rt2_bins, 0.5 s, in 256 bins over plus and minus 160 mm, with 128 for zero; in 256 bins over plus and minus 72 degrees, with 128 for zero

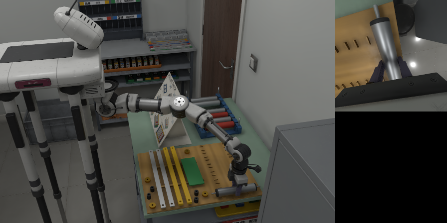R 789 -400 30, -1 0 -100, 0 -100 0, 37. Base. Camera 293 -1411 1169, 15 83 -54, 98 -18 -2

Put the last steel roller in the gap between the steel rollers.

0 135 159 179 128 128 128 192 128 128 128
